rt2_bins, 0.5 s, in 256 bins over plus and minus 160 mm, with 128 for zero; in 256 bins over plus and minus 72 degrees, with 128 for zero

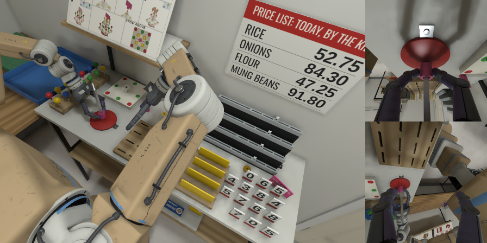R 392 -70 1062, -43 42 -80, -90 -31 31, 126, tips 0 -74 146, 0 74 147. L 417 160 898, 4 -59 -81, 100 7 0, 22, tips 0 19 146, 0 -19 147. Base. Camera 36 -380 1617, 59 23 -77, 48 -87 12

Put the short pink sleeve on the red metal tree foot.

0 128 128 128 128 128 128 0 128 128 128 128 128 128 128 128 121 128 128 128 242 128 133 130 128 122 130 128 128 128
